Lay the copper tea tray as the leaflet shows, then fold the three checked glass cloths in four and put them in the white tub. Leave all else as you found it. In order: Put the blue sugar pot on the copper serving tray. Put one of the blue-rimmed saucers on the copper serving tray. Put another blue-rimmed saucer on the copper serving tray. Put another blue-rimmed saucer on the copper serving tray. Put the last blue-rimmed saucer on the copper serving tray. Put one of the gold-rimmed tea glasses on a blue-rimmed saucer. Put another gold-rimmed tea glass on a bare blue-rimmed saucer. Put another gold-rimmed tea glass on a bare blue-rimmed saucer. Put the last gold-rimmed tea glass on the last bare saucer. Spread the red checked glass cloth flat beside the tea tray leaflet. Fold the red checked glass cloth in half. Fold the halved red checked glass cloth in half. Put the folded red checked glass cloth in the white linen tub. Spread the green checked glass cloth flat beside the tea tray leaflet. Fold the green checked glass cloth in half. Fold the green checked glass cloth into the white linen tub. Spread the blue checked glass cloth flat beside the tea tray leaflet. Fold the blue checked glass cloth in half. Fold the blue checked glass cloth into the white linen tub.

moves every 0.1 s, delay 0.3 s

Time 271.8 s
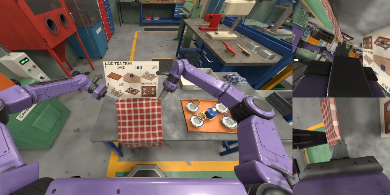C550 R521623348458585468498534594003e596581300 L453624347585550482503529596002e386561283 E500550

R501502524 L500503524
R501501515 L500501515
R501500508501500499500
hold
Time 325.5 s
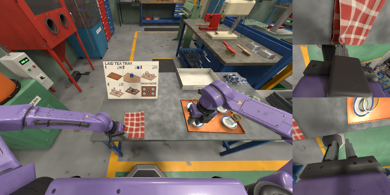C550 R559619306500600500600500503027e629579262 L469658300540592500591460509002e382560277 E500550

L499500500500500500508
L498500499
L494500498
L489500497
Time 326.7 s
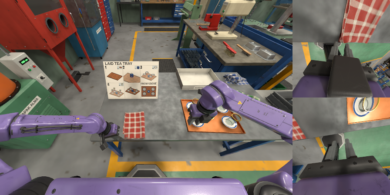C550 R559619306500600500600500503027e629579262 L460657299540591500591460509023e374563266 E500550

hold
hold
hold
hold
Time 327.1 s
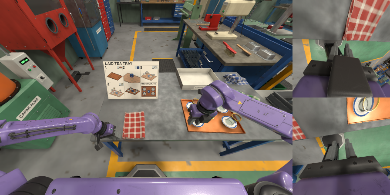C550 R559619306500600500600500503027e629579263 L457655298540591500591460509023e371565259 E500550

hold
R500498500 L500498500
R500492500e500494500 L500492500e499493499
R500483500e500485500 L500483500e499484499
R500473500e500476501 L500473500e499476498
R500467499e500471501 L500467499e499472496
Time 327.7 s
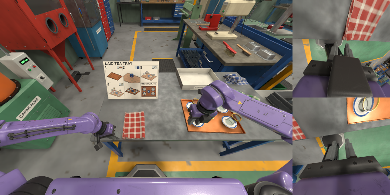C550 R559619306500600500600500503027e629579263 L456654298540592500591460508023e371565259 E500550

R500470500e500473501 L500469499e499474497
R500471500e500473501 L500470500e499473498
R500472500e500473500 L500472500e500473500
R500472500e500472500 L500472500e500472500
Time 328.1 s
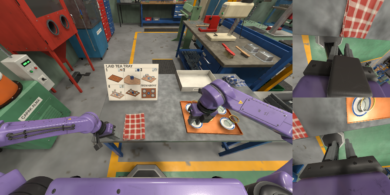C550 R559618306500600500600500503027e629580263 L457653298540592500591460508023e371566258 E500550

R500472500e500472500 L500473500e500472500
R500474500e500474500 L500474500e500474500
R500479500e500476499 L500479500e501475503
Re500482499 L500487500e501481504
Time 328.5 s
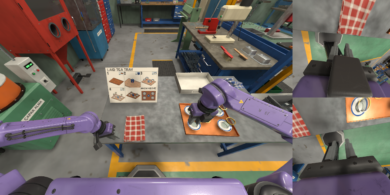C550 R559618306500600500600500503027e629580263 L457653298540592500591460509023e371566258 E500550

Le501488504
hold
hold
hold
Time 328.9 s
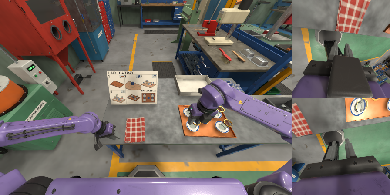C550 R559619306500600500600500503027e629579263 L457654298540592500591460508023e371566258 E500550

L501500500502502500503
L502502500503505501507
L503504500506509503500
L505507501509513505504
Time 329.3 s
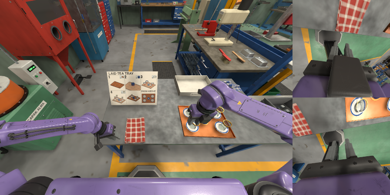C550 R559620306500600500600500503027e629579263 L457655298540592500591460509023e371565259 E500550

L506508501512516507500
L507509501513518508503
L507510501514519508500
L508510501514519508504
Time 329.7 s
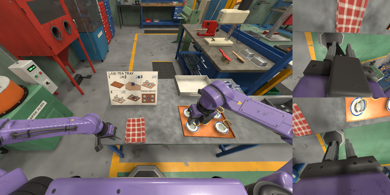C550 R559620306500600500600500503027e629579263 L457656298538593502593462498034e372564261 E500550

L508510501515519508500
L507510501515520508504
L508510501515520508500
L508510501514520508503
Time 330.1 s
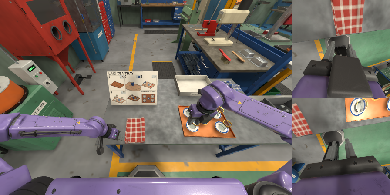C550 R559620306500600500600500503027e629579263 L459659298531595509593472475041e376561269 E500550

L508510502514520508500
L508510502514519508503
L508510502514519509500
L508511501514518510500
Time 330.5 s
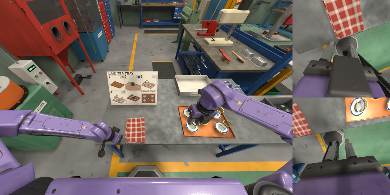C550 R559620306500600500600500503027e629579263 L462662299525595518587486453048e380561275 E500550

L509513501513518512500
L509514501512518513505
L509515502512517515500
L509515502512517515503
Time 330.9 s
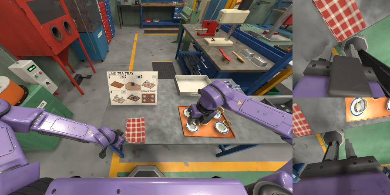C550 R559619306500600500600500503027e629579263 L464666299520594527577502436051e385562282 E500550

L509515501512517515500
L509516501512517515503
L509516501512517515500
L509515501513517515500e542522522
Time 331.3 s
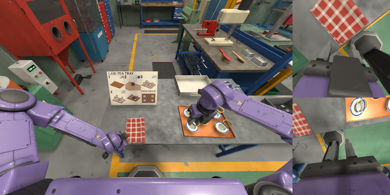C550 R559620306500600500600500503027e629579263 L466670300511593535562521425059e395565292 E500550

L510515501512517515500
L510515501512517515505
L510515501512516515500
L510515501512516515500
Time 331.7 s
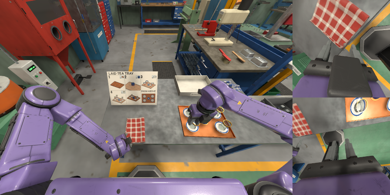C550 R559620306500600500600500503027e629579263 L469675300504589545544539419062e408570300 E500550

L510515501512516515500
L509516501511515514500
L507519500509512511500
L505522500507509508500
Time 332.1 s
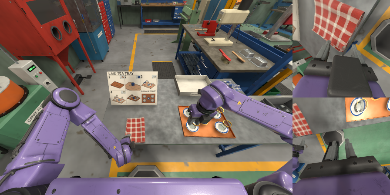C550 R559620306500600500600500503027e629579263 L472680301499583556522554419067e420577305 E500550

L503525500
L502525500
L501522500
L500517500
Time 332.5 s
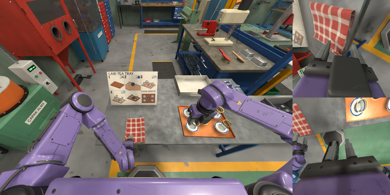C550 R559620306500600500600500503027e629579263 L474685301497577563506563423067e430584307 E500550

L500510500
hold
hold
hold
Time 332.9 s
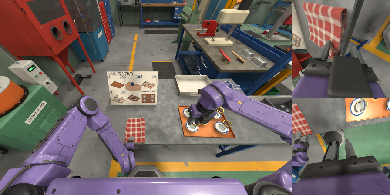C550 R559620306500600500600500503027e629579262 L474692301497576564504564424067e434589306 E500550

L500501500
L500501499
L500502498
L500502497
L500502494e497506499
L500502491
L500502488
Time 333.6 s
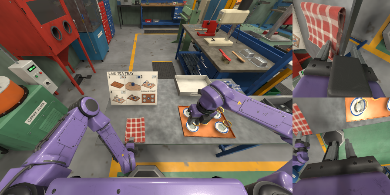C550 R559620306500600500600500503027e629579263 L474693301497576564504565424067e434591306 E500550

L500501486
L500501485
L500501485
L500502486
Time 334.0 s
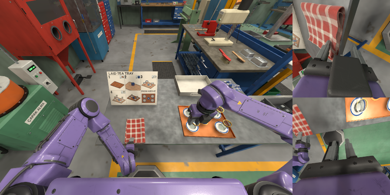C550 R559620306500600500600500503027e629579263 L474693299497576565504565424067e434592306 E500550

L500502486
L500502489
L500501491
hold
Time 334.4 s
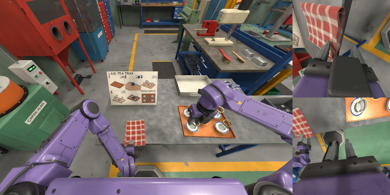C550 R559619306500600500600500503027e629579263 L475693295497576565504565424067e434595305 E500550

hold
hold
hold
hold
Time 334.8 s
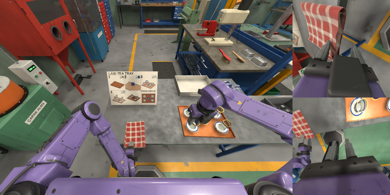C550 R559619306500600500600500503027e629579263 L475693292497576565504565424067e435596305 E500550

hold
hold
hold
hold
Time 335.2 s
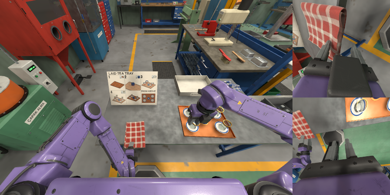C550 R559619306500600500600500503027e629579263 L475693292497576565504565424067e435596305 E500550

L500501500499500500492
L500500500499500500484
L499500500
L499501502498500500490
L499499504
L499498507498500500491
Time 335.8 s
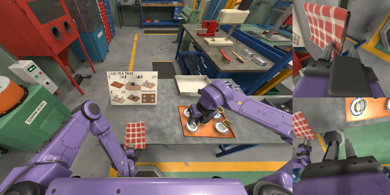C550 R559620306500600500600500503027e629579263 L475692292497575566504566425052e434596305 E500550

L499497508
L499496507499500500490
L499496508500500500490
L500496507500500500492
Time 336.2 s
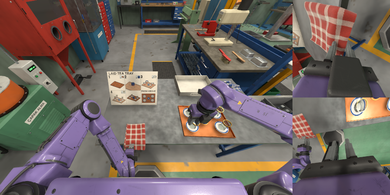C550 R559619306500600500600500503027e629579263 L475691293497576564503565424033e434595306 E500550

L500495507
L500495507500500500493
R500500500 L500495507
L500495506500500500497
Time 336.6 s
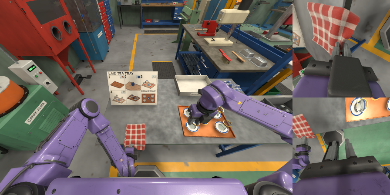C550 R559619306500600500600500503027e629579263 L475689294498577564503564424015e434593306 E500550

L500496505
L500496505500499500503
hold
hold
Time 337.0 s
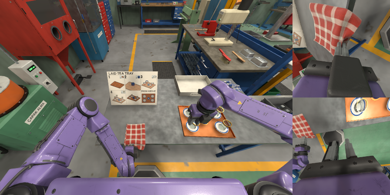C550 R559619306500600500600500503027e629579263 L474688295498577564503564423004e433590306 E500550

hold
L500500503
hold
hold
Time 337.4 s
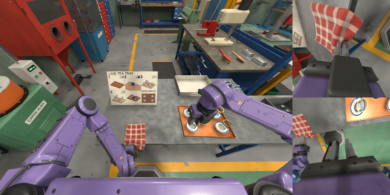C550 R559619306500600500600500503027e629579263 L474687296497577564504564423005e433589307 E500550

L500500503
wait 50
L500500502501500500509
L500500501501500500523
L500501499
L500501495500500500504
L500499493
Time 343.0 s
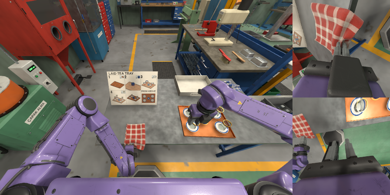C550 R559619306500600500600500503027e629579263 L474687296497577564504564423023e433589307 E500550

L500496491
L500491489
L500486488500499500503
L501483489498497498500e493496500
